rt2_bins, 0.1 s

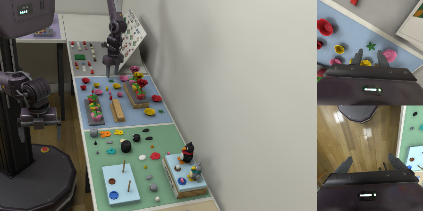R 390 -223 174, 0 0 -100, 71 71 0, 110. L 198 464 53, 0 0 -100, 33 94 0, 44. Base. Camera 1048 -773 975, -32 74 -59, 85 49 16

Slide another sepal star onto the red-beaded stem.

0 128 128 128 128 128 128 0 128 128 127 128 128 128 153 128 128 128
